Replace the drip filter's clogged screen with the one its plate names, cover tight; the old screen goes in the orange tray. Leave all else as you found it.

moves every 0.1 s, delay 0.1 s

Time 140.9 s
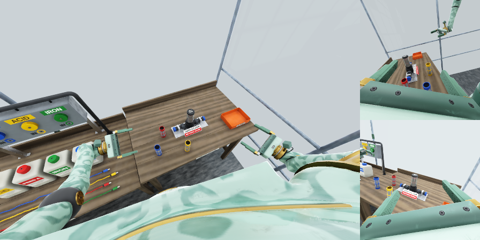C553 R589638331431507572565462566110e627565268 L438643325594507533527543414110e417602252

hold
B500499502
B499495506
B497490511
B496485517
B495480523
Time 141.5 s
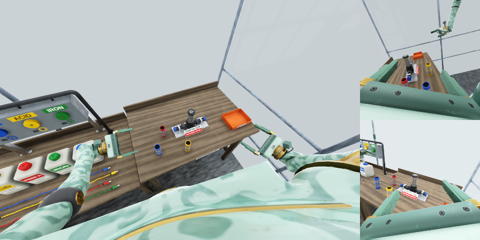C553 R589638331431507572565462566110e627565267 L439644325594507533527543414110e417602252

R501500500 B494475528
B493472532
B493469536
B492465540
B492463543
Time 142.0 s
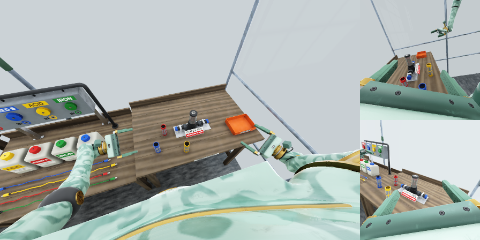C553 R589638331431507572565462566110e626565266 L438644325594507533527543414110e415602254

B492462544
B491460546
B491459546
B491459546
B491461545
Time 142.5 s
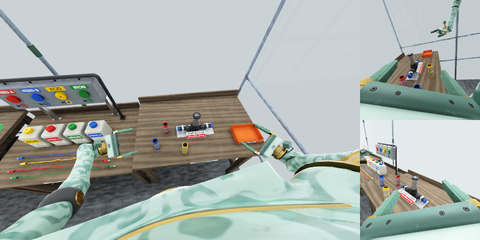C553 R589638331431507572565462566110e627565268 L438643325594507533527543414110e417602252

B491462544
B492464542
B493467538
B493470534
B494473530
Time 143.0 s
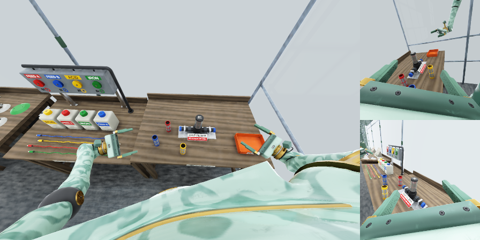C553 R589638331431507572565462566110e626565268 L438643325594508533527543414110e416602252

B495478526
B495483521
B496487515
B498492509
hold
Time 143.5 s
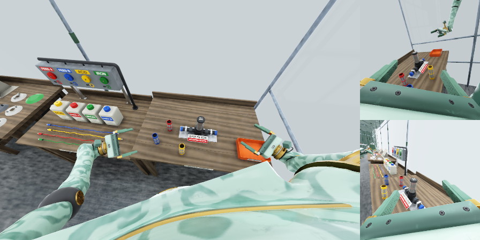C553 R589638331431507572565462566110e626565268 L438643325594507533527543414110e416602252

hold
hold
hold
hold
hold
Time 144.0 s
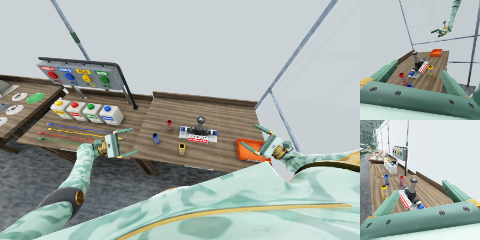C553 R589638331431507572565462566110e627565268 L438644325594507533527543414110e417602252

hold
hold
hold
R498499500501499500500
R492498500502497500500
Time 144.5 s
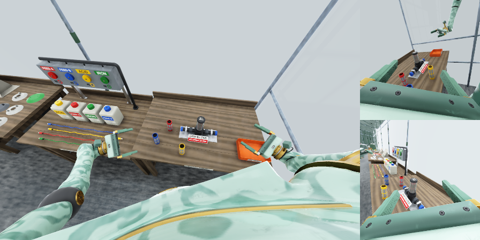C553 R589638331431507572565462566110e627565268 L438644325594507533527543414110e417602252

R485496500503494501500
R477494500505490501500
R469492499508487500500
R463490497510484500500
R458488496511481501500e492509512
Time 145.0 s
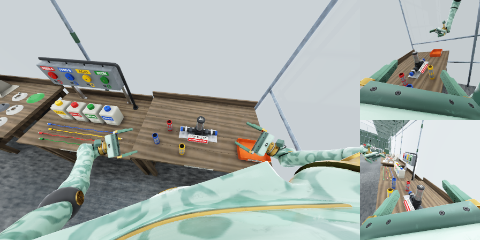C553 R577635331419500559553455572110e625568269 L438644325594507533527543414110e417602252

R454487494513478500500e490509516
R452487492516476499500e488510517
R451488489518474498500
R452489487520471496500
R455491486522470495500
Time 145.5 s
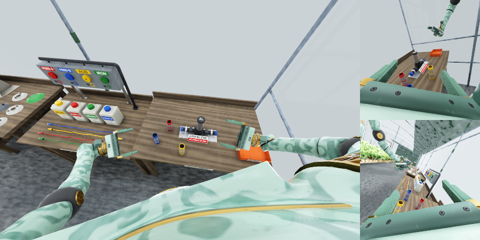C553 R551628326402490516519433572110e619573278 L438644325594507533527543414110e417602252

R460494487523469493500
R466498490525468491500
R473501495527468489500
R479504501528470487500
R486506510529471485500
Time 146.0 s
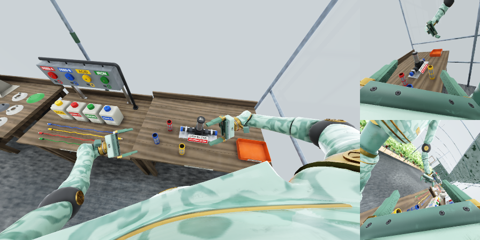C553 R531627322413518454469408523110e607574296 L438644325594507533527543414110e417602252

R493505519530473484500
R498503529530475482500
R502500537530478481500e478481527
R505495544530480481500e479480524
R507489549529483481500e481477522
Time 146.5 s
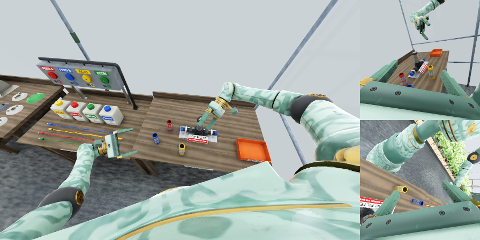C553 R530628339453571448446430453110e594564312 L438644325594507533527543414110e417602252

R509483551528486482500e483475519
R509477551526488483500e484475516
R508474547523491485500e486477513
R507473542521493487500e489479510
R506473536518494488500e491481507
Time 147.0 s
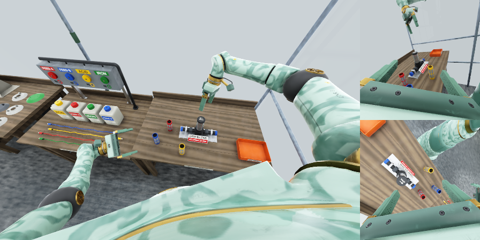C553 R534617364485597479445474421110e587553319 L438644325594507533527543414110e417602252

R505476529515496490500e492486506
R504482521511498493500
R503487513507499496500
R501493506
hold
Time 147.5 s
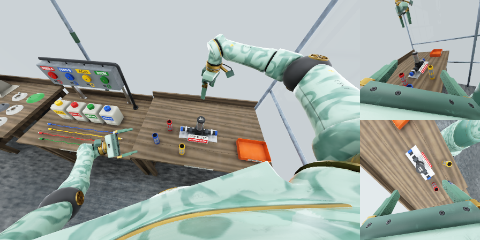C553 R536606377500600500447500415110e584546322 L438643325594507533527543414110e417602252

R500500499
hold
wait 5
R500501499 L500501500
R500505499e501506500 L500505500e499505500
R500510499e501513500 L500510499e499512498
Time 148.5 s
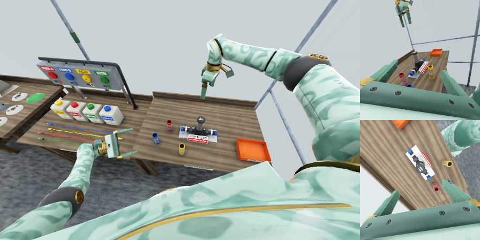C553 R536607377500600500447500415110e583545322 L438644325594507533527544414110e417602252

R500516499e501518500 L500516499e499518498
R500520500e501521500 L500521500e498519500
R501525500e500524500 L500525500e497519503
R501526500e500524500 L500525500e498518504
R500522500e500522501 L500522500e499519502
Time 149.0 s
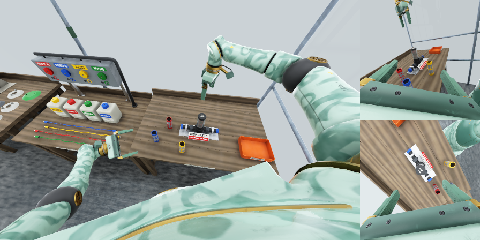C553 R537609376500600500447499415110e584547322 L439645324594507533527543414110e416601252

R500519499e501521501 L500520500e499521499
R500519499e501521501 L500520500e499522498
R500518500e501520501 L500519499e500523496
R500519500e501520501 L500519499e500523497
R500520499e501521501 L500520500e499521499
